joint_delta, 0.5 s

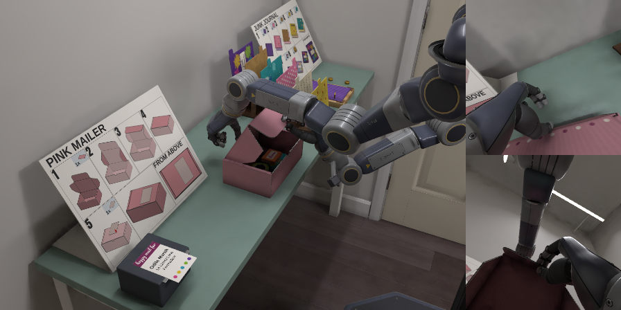R joints 13 4 -53 59 -160 -78 156, 480 0 182, 96 22 17, -17 0 99, 0, tips 15 41 124, 24 56 124, 8 56 124, -10 43 56, -22 41 51. L joints -25 53 23 41 -16 -66 24, 651 9 73, -20 -25 -95, -96 -15 25, 34, tips 14 -20 125, 24 -69 125, 6 -69 125, -10 -40 66, -22 -39 59. Torso joints 641. Base. Camera 75 1045 815, 40 -73 -56, -88 -48 -1

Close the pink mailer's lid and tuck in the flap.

R452465491535660534344525t500485500i500516501m501514500r500498504l500499502 L486496497504497499516499t502499501i500500500m500500500r500499500l500500500 B500500500
